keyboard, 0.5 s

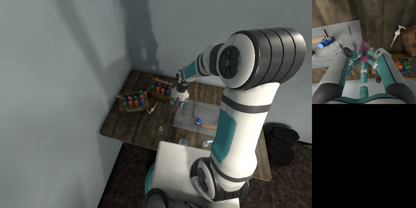R 146 722 447, 0 100 0, -21 0 98, 18, tips 0 -17 146, 16 -5 146, 10 14 146, -10 14 146, -16 -5 146. Base. Camera 923, 0 86 52, 100 0 0

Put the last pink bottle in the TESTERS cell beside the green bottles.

> a55 r19 w28 q21 x15
